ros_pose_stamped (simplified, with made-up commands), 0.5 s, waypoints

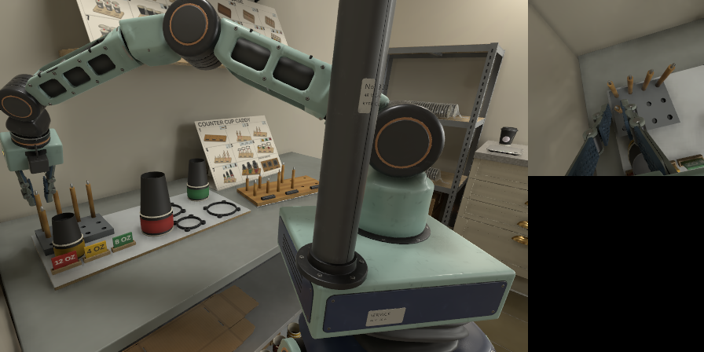R 353 711 150, 40 29 -87, 60 -80 0, 21. Camera -369 276 445, 93 -16 -33, -16 -99 4
pose: {position: {x: 0.3533, y: 0.7110, z: 0.1500}, orientation: {x: -0.917, y: -0.304, z: -0.245, w: 0.080}}
gripper: {position: 0.0210}

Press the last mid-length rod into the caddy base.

pose: {position: {x: 0.3631, y: 0.7180, z: 0.1277}, orientation: {x: -0.917, y: -0.304, z: -0.245, w: 0.080}}
